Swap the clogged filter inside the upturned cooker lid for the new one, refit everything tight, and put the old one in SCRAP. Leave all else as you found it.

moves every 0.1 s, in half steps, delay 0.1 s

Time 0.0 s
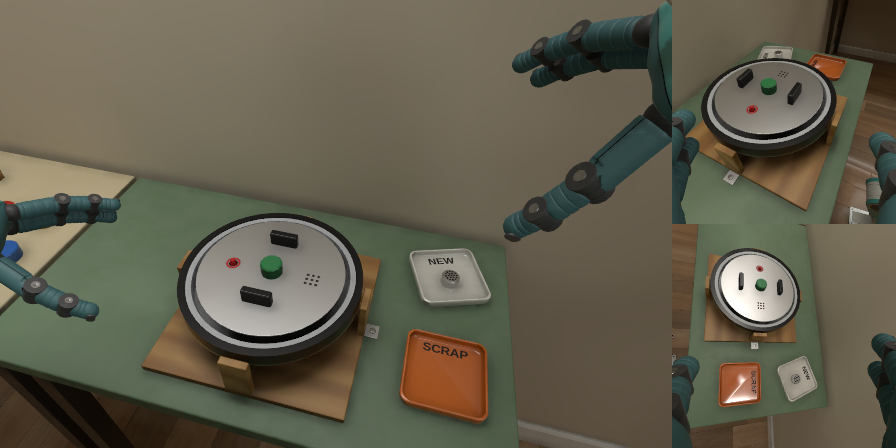C543 R539542320453575547524460589126t500425646i512574647m488574647e595559261 L433592333586546522521508402126t500575645i512426647m488426647e342623295

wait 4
Re501506509
R502500499
R500502500501500502500t500503500i500497500m500497500e502512513
R495522508499504513500t500512500i500489500m500489500e508546531 L500498507499502506500
R487546516498510525500i500488500m500488500e512586547 L500496519499502510500
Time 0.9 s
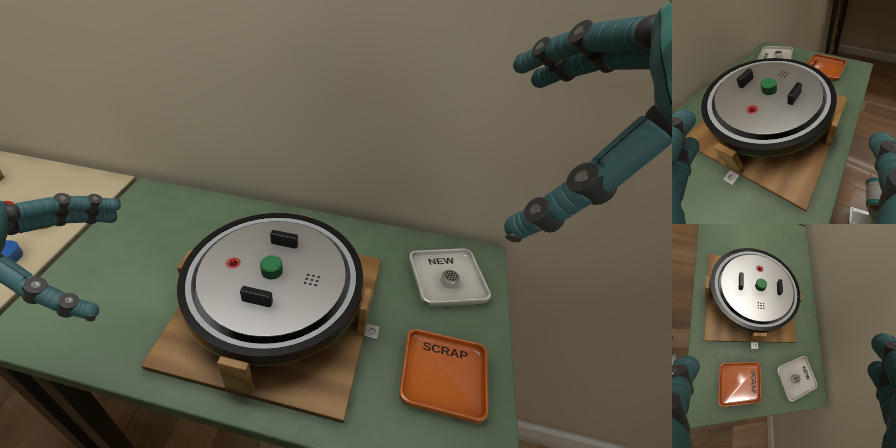C543 R539542320453575547524460588126t500426646i512573647m488573647e595560263 L433592333586546522520508402126t500575645i512426647m488426647e342623295

R478572529492514539500t500510499i500489499m500489499e510618548 L499496527498502516500
R471588536487516549500t500507499i500490499m500490499 L499498527496504517500
R461592540476518551500t500506500i500489500m500489500 L499496527495504515500
R455588541467520548500t500506500i500488500m500488500 L499496527497502514500
R448584545455524544500t500506500i500487500m500487500 L497496528497500514500
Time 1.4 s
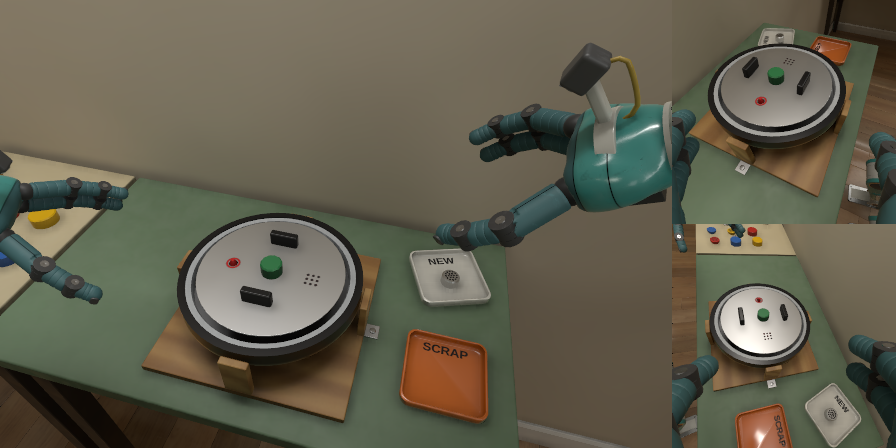C543 R532560327435560547547483587096t500441645i512555646m488555646e596590274 L432591339580557518517507402126t500575645i512426647m488426647e343614302

R445578548444528539500t500508500i500488500m500488500e492536505 L498498530495500515500
R439572549428534532500t500508500i500488500m500488500e495494515 L497498533494502516500
R433566548418542527500t500509500i500488500m500488500e498454523 L497500533494502516500
R437554543415548520500t500509500i500490500m500490500e499426527 L496502531494500513500
R446540538417550511500t500509500i500495500m500495500e482446557 L498500530494500513500
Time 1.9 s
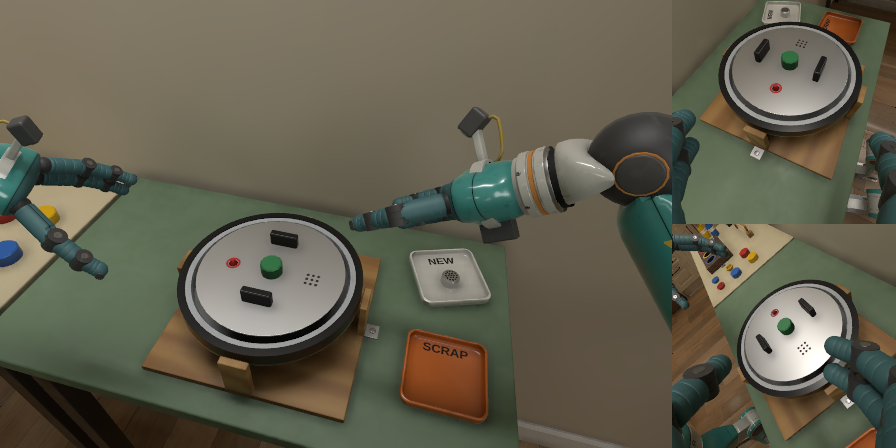C543 R516581340427560533565546560067t500452646i512537647m488537647e595595277 L431591347572568514514505401126t500575645i512426647m488426647e346604310

R451532532418556506500t500509500i500497500m500497500e470460572 L497500533495500515500
R450528530417562501500t500511500i500498500m500498500e460466581 L498502537495500515500
R454524525421568496500t500505499i500494499m500494499 L496502538494502513500
R456520521425572491500t500501500i500499500m500499500 L495502537495504515500
R460520519430576488500t500504500i500497500m500497500 L495504537497504514500e520470520
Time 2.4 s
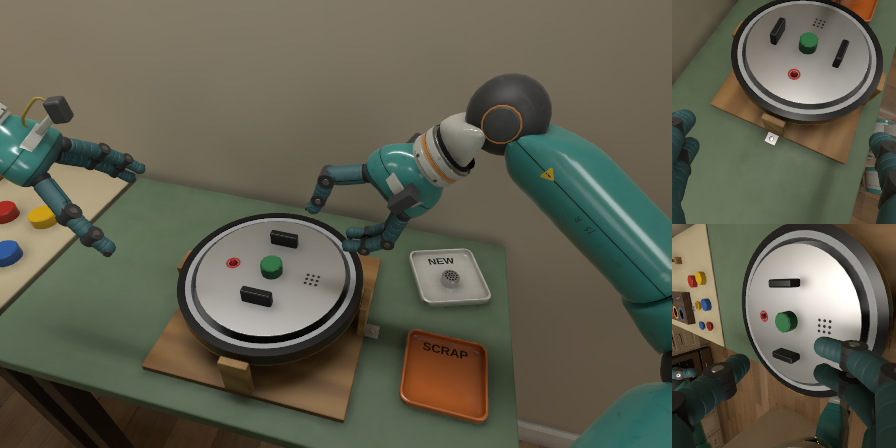C543 R501591348438577516573564475047t500466645i512530646m488530646e586583295 L430591357562578509513501401126t500575645i512426647m488426647e351597317

R460518516435580488500t500516497i500490498m500490498 L495504539497506514500e513462516
R463516512441584486500t500503500i500501500m500501500e451466553 L493504538498506511500e510464512
R464514511446586483500e450464547 L495502532499506510500e512470511
R468512509452586481500 L496500519500506507500e510480508
R469514508458588480500 L498502508e501488502
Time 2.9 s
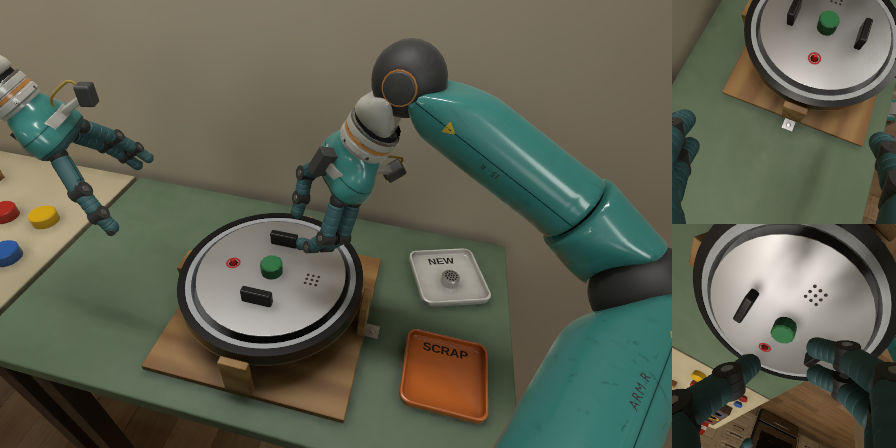C543 R491595351458591505531520407038t500472645i512527646m488527646e573575311 L428592366553584504508500400126t500575645i512426647m488426647e356589321

R470512505463592479500 Le496498498
R471510502469594477500i500501500m500501500
R472512501473594477500
R473512503478596476500
R475512502485598477500
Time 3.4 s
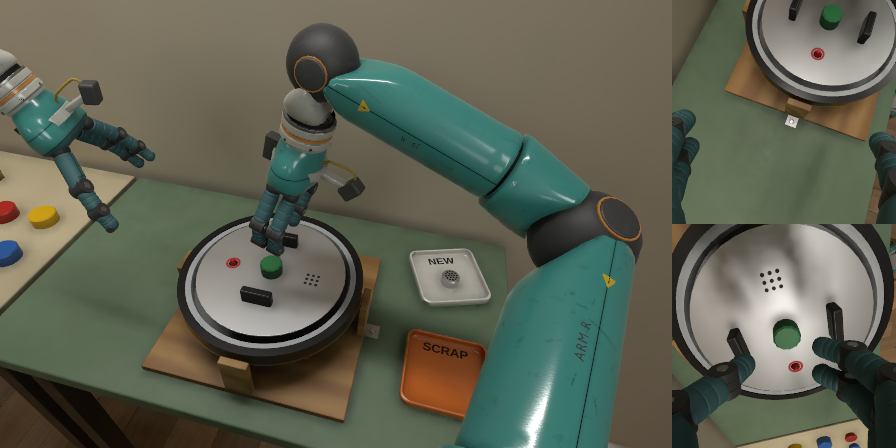C543 R484599352481598500451491414043t500469645i512529646m488529646e558568321 L428593367552585503506500400126t500575645i512426647m488426647e356587322

R476514499492596477500e455458512
R483524496495574482500e468464506
R492536498498546489500e486492504
R498532501499522496500e495506503
R500516500
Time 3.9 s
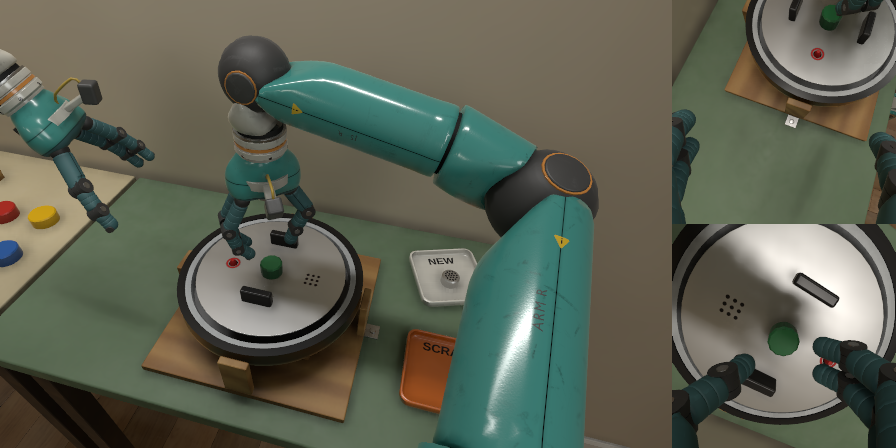C543 R479605352500600500405500469043t500469645i512530646m488530646e548561324 L428592367552585503506500400126t500575645i512426647m488426647e356587322

hold
hold
R500518500t500501500i500499500m500499500
R503536501t500503500i500498500m500498500
R503542501t500511498i500492499m500492499
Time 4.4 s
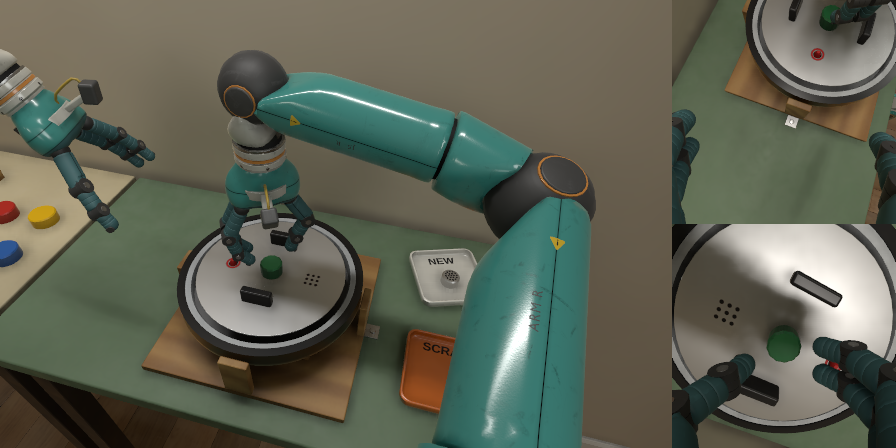C543 R479608352500600500404500472043t500469645i512530646m488530646e548562325 L428592367552585503506500400126t500575645i512426647m488426647e356587322

R501532502t500504500i500497500m500497500
R500520500t500498500i500501500m500501500
Rt500495501
hold
hold
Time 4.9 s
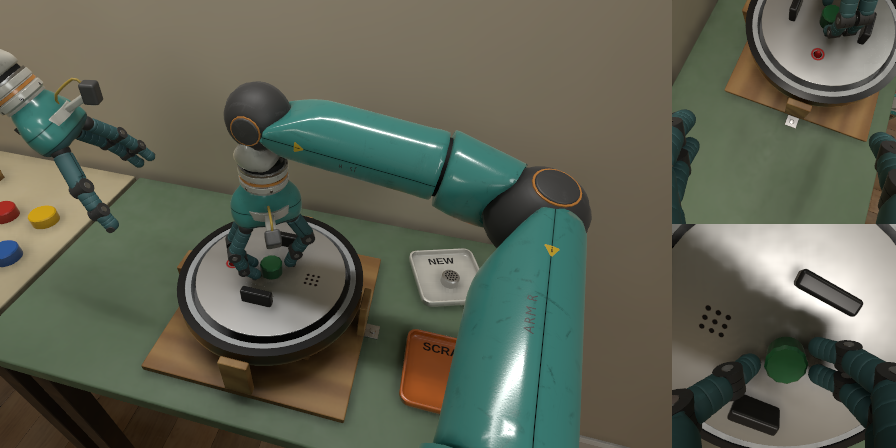C543 R480615352500600500404500472037t500473645i512527646m488527646e549566325 L428593367552585503507500400126t500575645i512426647m488426647e356587322

R502498499t500504500i500497500m500497500
R502496499500498500500t500511500i500489500m500489500
R501496497500496500500t500505500i500496500m500496500
R500498500500494500500t500508498i500494499m500494499
R500500500500490500500t500519492i500487495m500486495
R500500500500484500500t500530485i500477491m500476491
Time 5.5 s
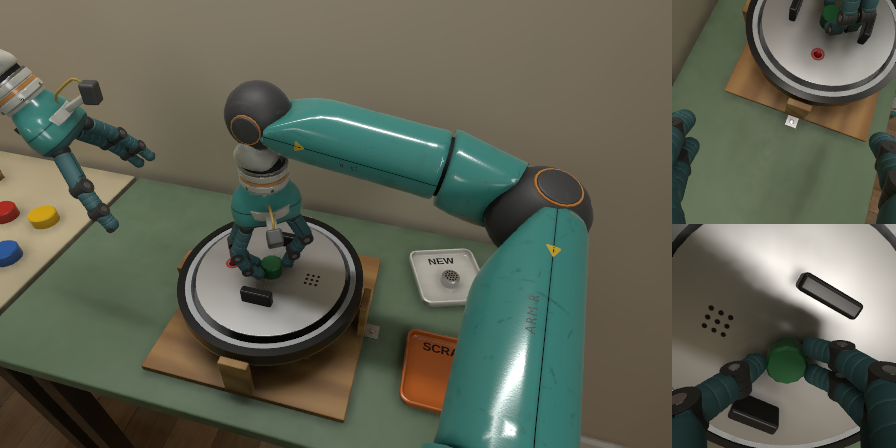C543 R480615352500600500405500469027t500478645i512522646m488523646e550566325 L428593367552585503506500400126t500575645i512426647m488426647e356587322

R500500500500474500500t500530484i500476491m500475490
R498500501500462500500t500526488i500480493m500478492
R498498501500442500500t500521491i500484495m500481494
R497498499500422500500
R497500499502404499500
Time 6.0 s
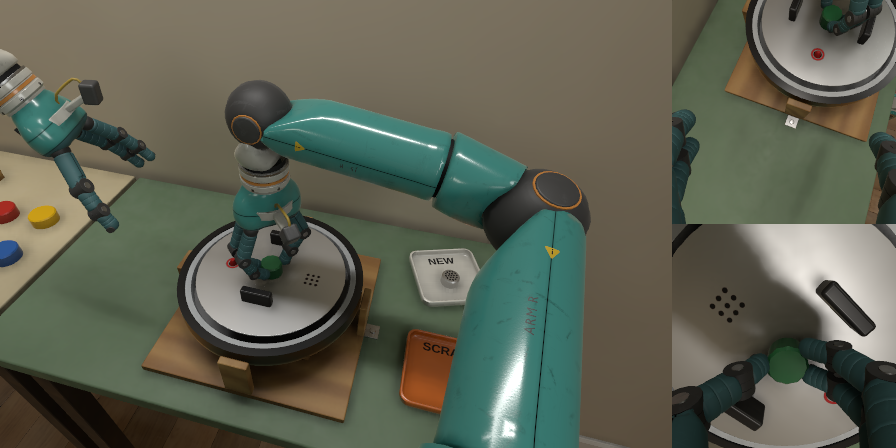C543 R480615352500600500419500441022t500481644i512519646m488521646e549567325 L428593367552585503506500400126t500575645i512426647m488426647e356587322

R497500499502392499500t500524489i500483494m500480493
R499500498500386500500t500527486i500481492m500478491
R499500498500384500500t500530484i500478491m500476490
R499500498502384499500t500531483i500477490m500475489e498504501
R499500498502384499500
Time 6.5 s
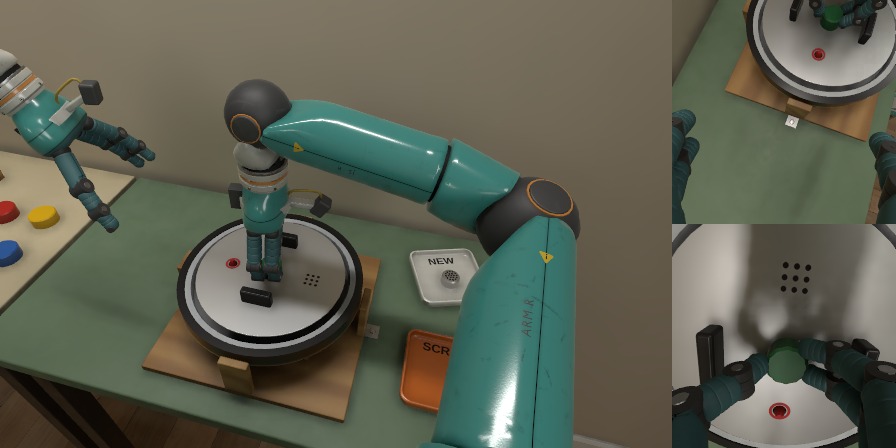C543 R480615353500600500503500400021t500481645i512518645m488520646e549570326 L428593367552585503507500400126t500575645i512426647m488426647e356587322

R498500497500384500500
R499500496500384500500
R499500496500384500500
R502500496502384499500
R502498496503384501500
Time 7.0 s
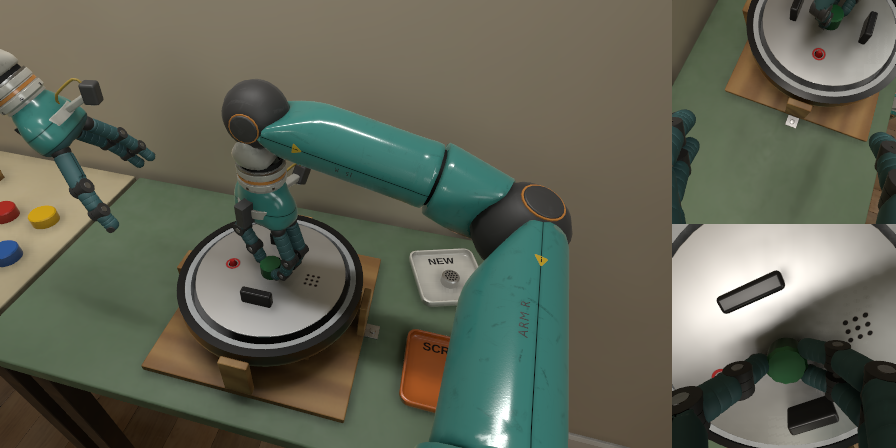C543 R479615353500600500589500454021t500481645i512518645m488520646e548572326 L428593367552585503507500400126t500575645i512426647m488426647e356587322

R502500496500384500500e503494498
R502500496500384500500e502478496
R503498498502384499500
R505500497502384499500
R503500498500386500500
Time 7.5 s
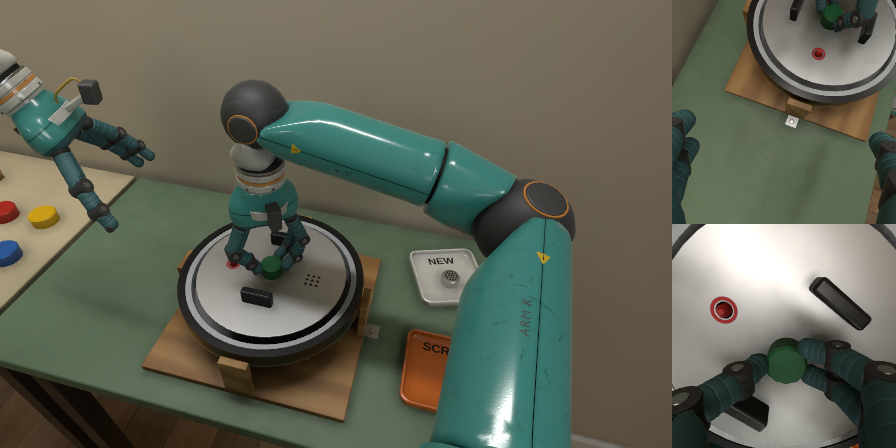C543 R479615352500600500583500555021t500481645i512518645m488520646e548571326 L428592367552585503506500400126t500575645i512426647m488426647e356587322

R504498499500386500500 L500500500
R504498499500384500500
R506500501502384499500e502496499
R506500501502386499500e508480495
R504498502500392500500
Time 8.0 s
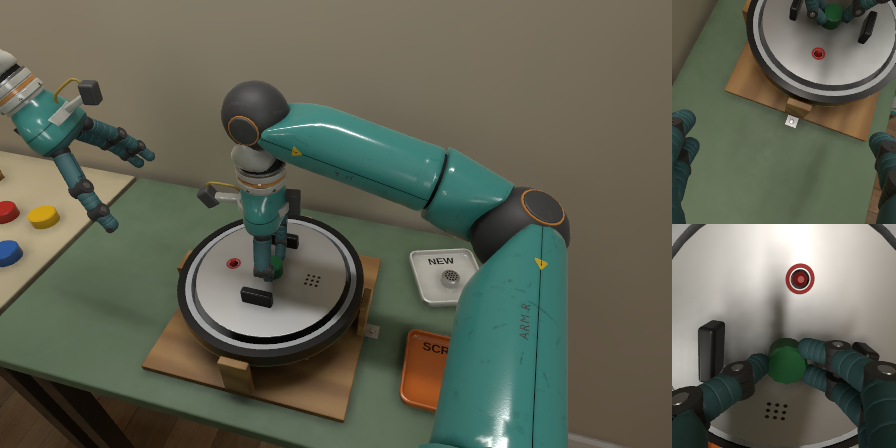C543 R479615351500600500492500600021t500481645i512518645m488520646e548573326 L428593367552585503506500400126t500575645i512426647m488426647e356587322

R504498502500404500500
R504500502500440500500
hold
hold
hold
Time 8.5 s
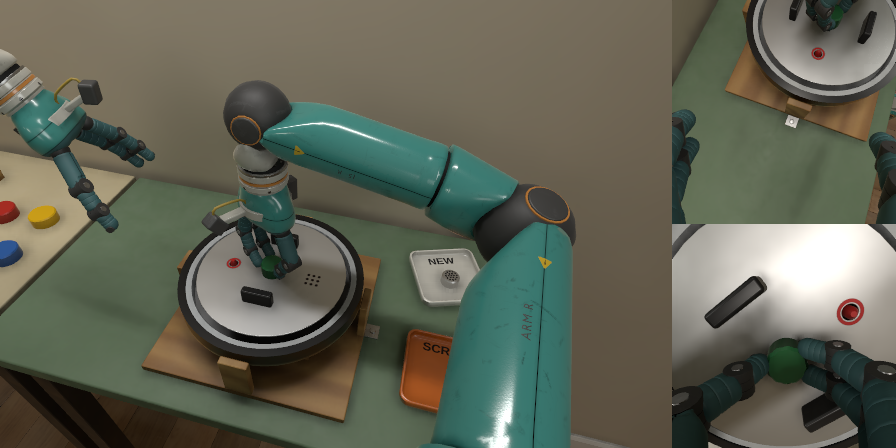C543 R480615352500600500432500573021t500481644i512518645m488520646e549572326 L428592367552585503507500400126t500575645i512426647m488426647e356587322

Rt500516493i500488496m500487495
R501498502500504500500t500499500i500499500m500499500
R501500502500506500500t500499500i500501500m500501500e505492497
R503500501500508500500t500498500i500502500m500502500
R503500501500518500500t500498500i500503500m500504500
R501500502500530500500t500497500i500503500
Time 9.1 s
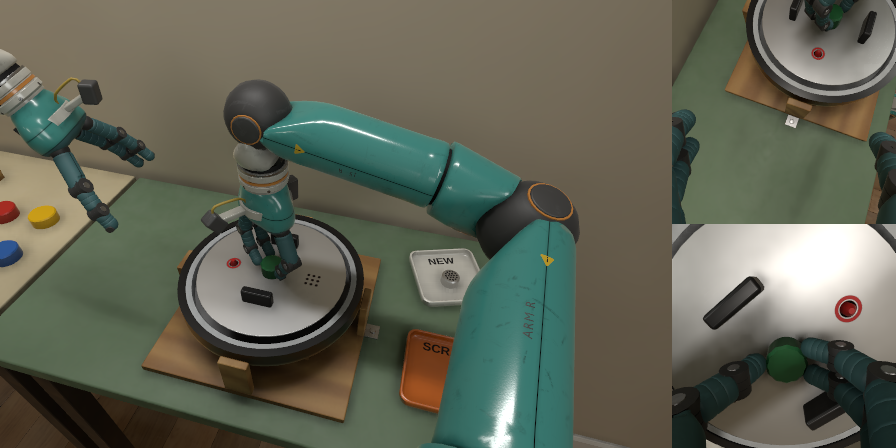C543 R480614352500600500435500576027t500478645i512521646m488523646e549571326 L428593367552585503507500400126t500575645i512426647m488426647e356587322

R500500500500552500500
R499500498500574500500
R499500498498592501500t500498500i500502500m500501500
R498500501498606501500t500498500i500502500
R498500501498612501500i500502500m500501500
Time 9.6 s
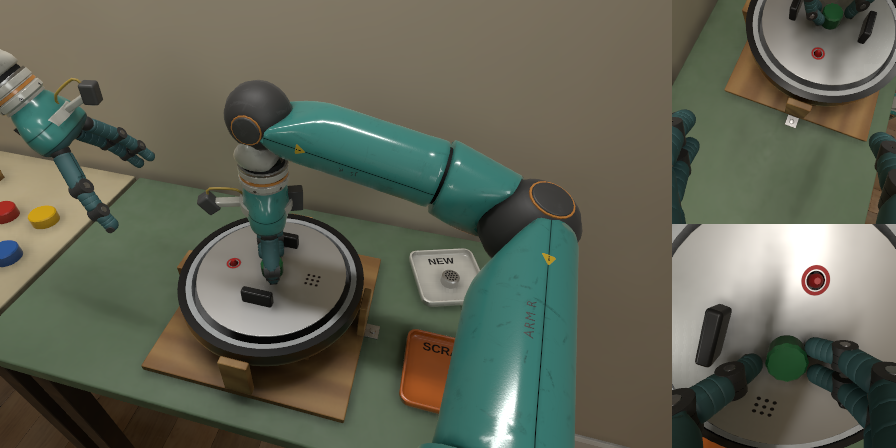C543 R480614352500600500493500600033t500474645i512524646m488525646e549570326 L428593367552585503506500400126t500575645i512426647m488426647e356587322

R498500501499614498500t500498500i500502500e499486498
R500500500499614498500
R500500500500612500500
R500502500498612501500
R498500501498614501500e501484497
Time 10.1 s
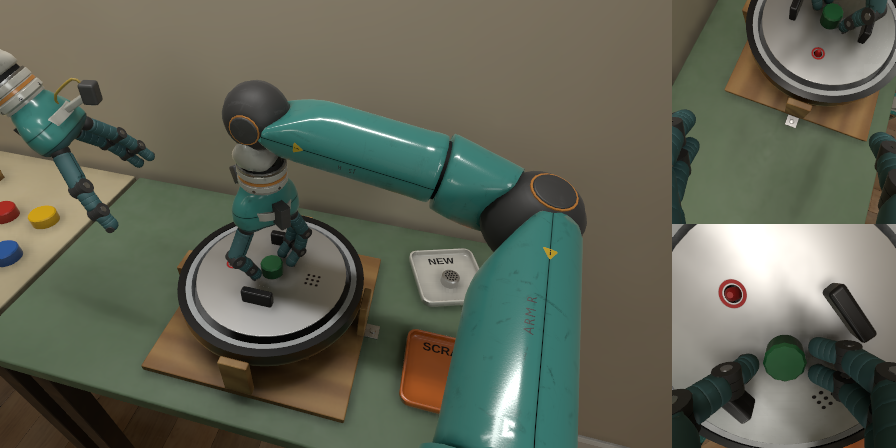C543 R480615352500600500583500556037t500472645i512526646m488526646e549568325 L428593367552585503506500400126t500575645i512426647m488426647e356587322

R498498501500614500500
R500498500500614500500
R500502500498614501500
R501500502498614501500
R501500502500612500500
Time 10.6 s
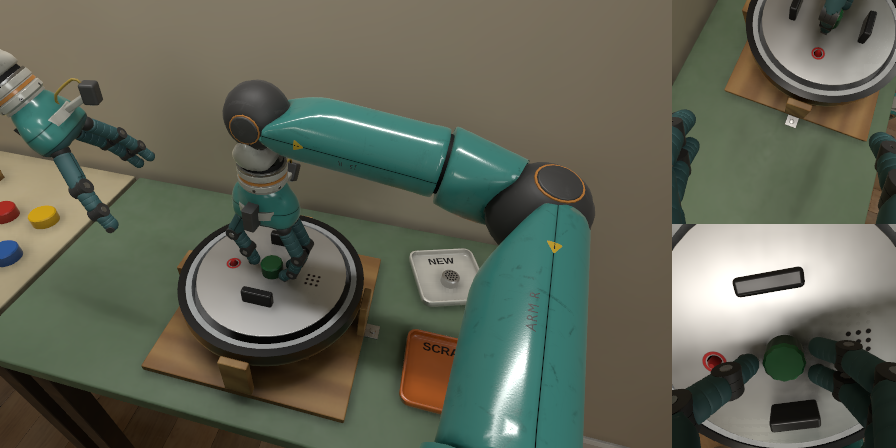C543 R479615352500600500590500456037t500472645i512527646m488526646e549565325 L428593367552585503506500400126t500575645i512426647m488426647e356587321

R501500502499614498500e501480494
R500500500497614499500
R500498500498614501500
R500500500500612500500
R502500499500614500500
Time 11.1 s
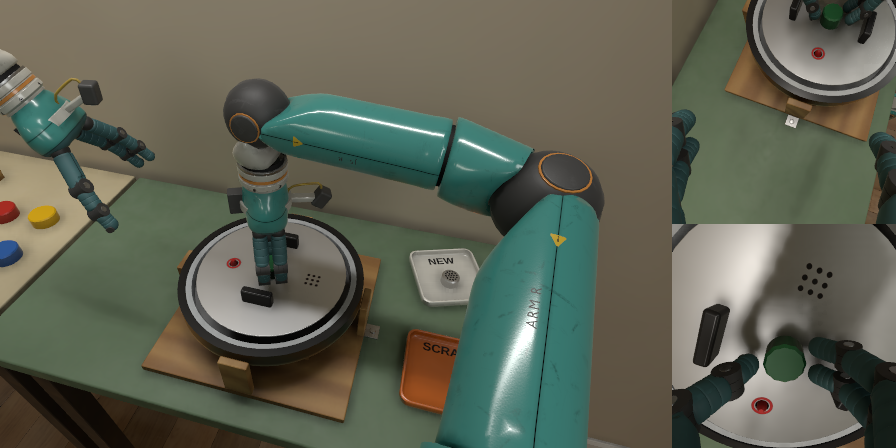C543 R480614352500600500507500400037t500472645i512527646m488526646e549561324 L428593367552585503506500400126t500575645i512426647m488426647e356587322

R502500499498614501500
R502500499498612501500
R500500500497604499500e499484496
R500500500499590498500
R500500500500554500500
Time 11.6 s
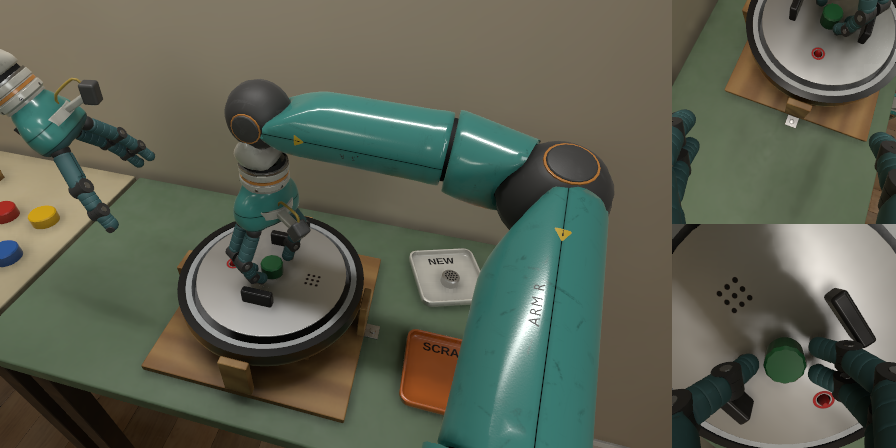C543 R480614352500600500420500440037t500472645i512527646m488526646e549558323 L428592367552585503507500400126t500575645i512426647m488426647e356587322

R500500500500520500500
hold
hold
R500500500500498500500t500503500i500497500m500496500
R500502500500496500500t500504500i500496500
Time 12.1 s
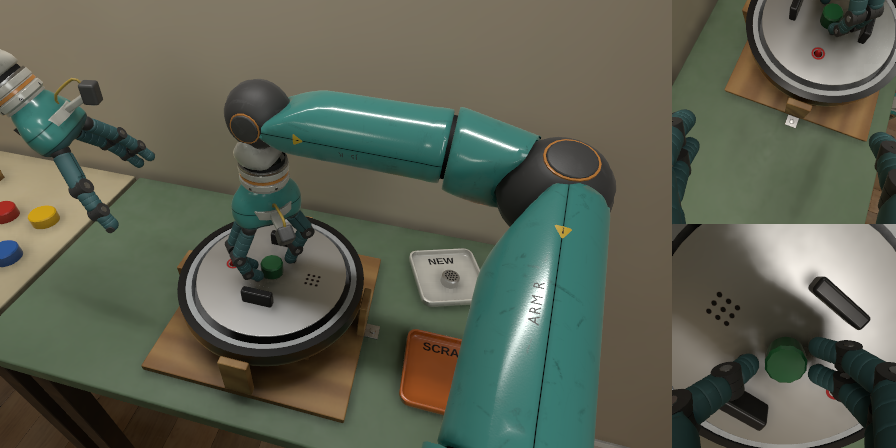C543 R480614352500600500412500453037t500472645i512526646m488526646e549557323 L428593367552585503506500400126t500575645i512426647m488426647e356587322

R500502500500492500500i500496500m500496500
R500500500500486500500t500504500i500496500m500496500
R500500500500472500500t500504500i500496500
R500500500500452500500i500498500
R500500500501424502500t500512496i500491497m500490497
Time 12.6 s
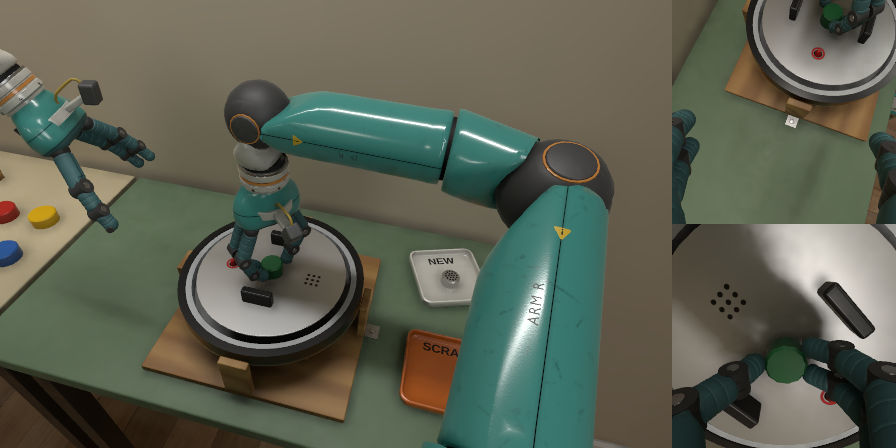C543 R480615352500600500420500439026t500478645i512521646m488521647e549557323 L428593367552585503506500400126t500575645i512426647m488426647e356587322

R500500500501402502500t500518493i500487495m500485495
R500500500502388499500t500519492i500486495m500485495e501508502
R498498501502382499500i500487496m500485495
R497498499502382499500t500517493i500489496
R499498498500382500500t500516494i500490497m500487496
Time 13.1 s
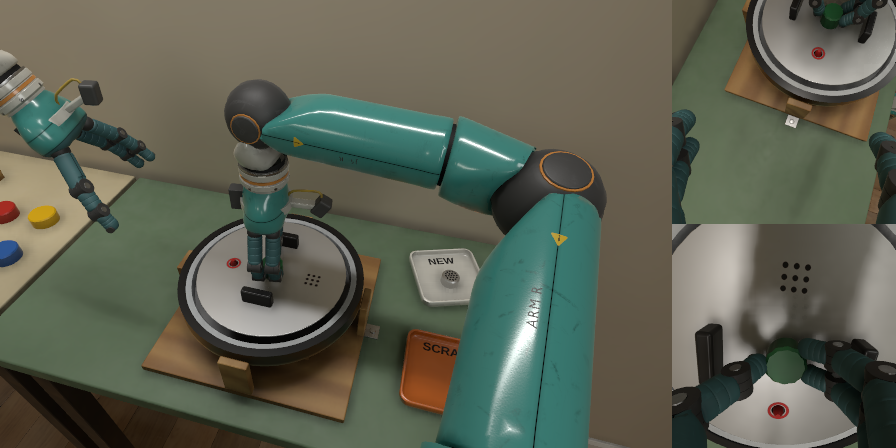C543 R480615353500600500503500400022t500479645i512518645m488520646e549560324 L428593367552585503506500400126t500575645i512426647m488426647e356587322

R499498498500382500500
R499498498503380501500t500517493i500489496m500486495e499510503
R499498498503380501500t500519492i500488496m500485494
R501500497502382499500t500520492i500487496m500484495
R501500497500382500500
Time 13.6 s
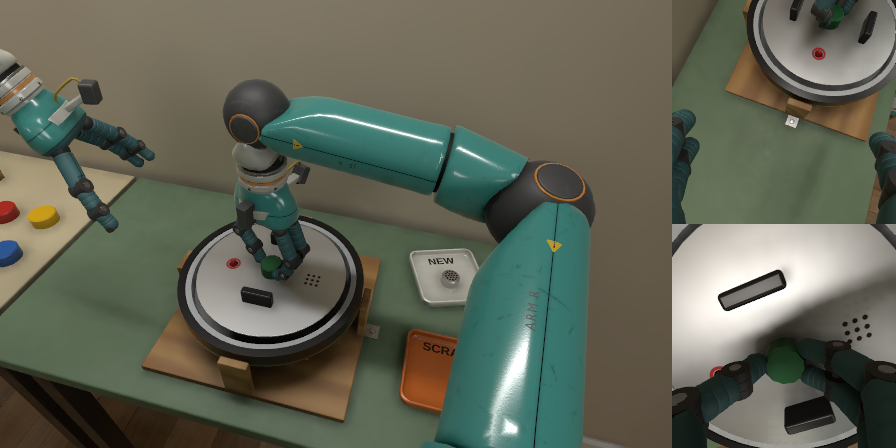C543 R479615352500600500590500457022t500479645i512518645m488519646e549564325 L428593367552585503507500400126t500575645i512426647m488426647e356587322

R501498497500382500500m500485495e501506502
R501498497502382499500t500519493i500488496
R502498496502380499500t500518493i500489496m500486495
R502500496500380500500t500517494i500490497m500487496
R503500498500382500500t500516494i500491497m500488496
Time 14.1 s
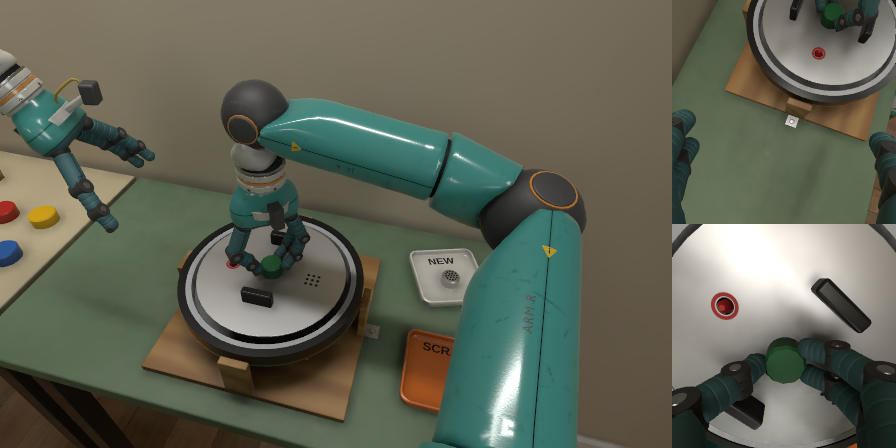C543 R479614352500600500580500560022t500479645i512518646m488519646e549567325 L428593367552585503506500400126t500575645i512426647m488426647e356587322

R503498498500382500500t500515494m500489496e504508499
R503500498500382500500t500514495i500492497
R504500499502382499500t500513495m500489496
R504498499502382499500
R504500499500388500500e500502500
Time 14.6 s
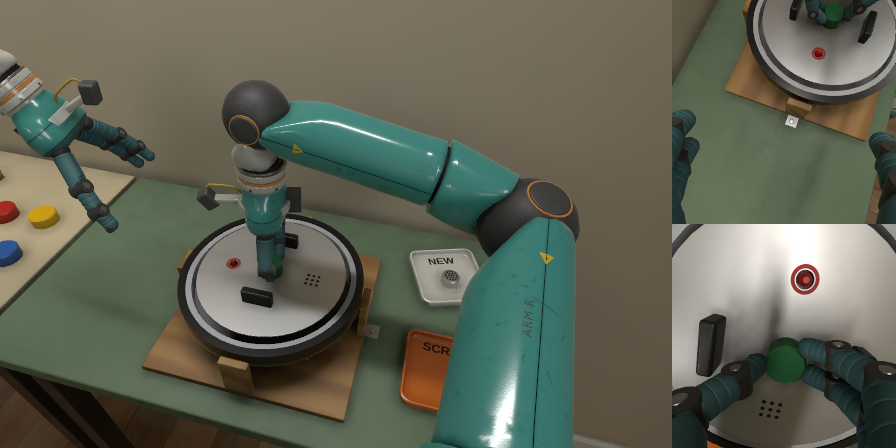C543 R479614352500600500484500599023t500479645i512519646m488520646e549570326 L428593367552585503506500400126t500575645i512426647m488426647e356587322

R506500501500400500500t500514495
R504500502500438500500i500490497m500488496
Rt500515495
hold
Rt500514495
